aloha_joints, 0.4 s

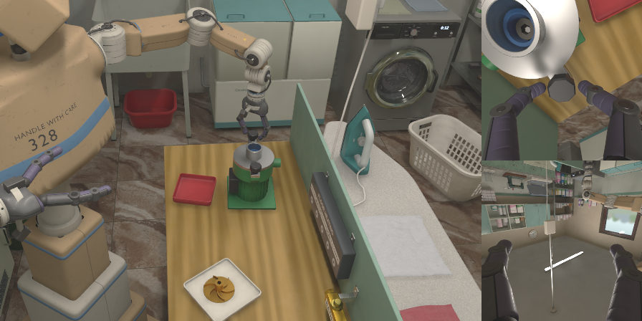R joints 40 65 0 118 -51 39 0, 363 -210 619, 23 97 -7, -97 24 4, 126, tips 0 -74 146, 0 74 147. L joints 87 68 -104 66 -74 6 88, 349 583 204, 0 0 -100, -100 3 0, 42, tips 0 30 146, 0 -29 146. Torso joints 704. Base. Camera 926 -703 1226, -34 70 -63, 88 47 5
[1.521, 1.181, -1.823, 1.155, -1.286, 0.100, 1.536, 0.33, 0.000, 0.030, 0.146, 0.000, -0.029, 0.146, 0.699, 1.129, -0.005, 2.060, -0.883, 0.684, -0.004, 1.00, 0.000, -0.074, 0.146, 0.000, 0.074, 0.147, 0.704, 0.000, 0.000, 0.000]

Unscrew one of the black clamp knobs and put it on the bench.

[1.600, 1.170, -1.963, 1.168, -1.235, 0.149, 0.655, 0.34, 0.000, 0.030, 0.146, 0.000, -0.030, 0.146, 0.696, 1.129, -0.003, 2.061, -0.882, 0.684, -0.005, 1.00, 0.000, -0.074, 0.146, 0.000, 0.074, 0.147, 0.705, 0.000, 0.000, 0.000]
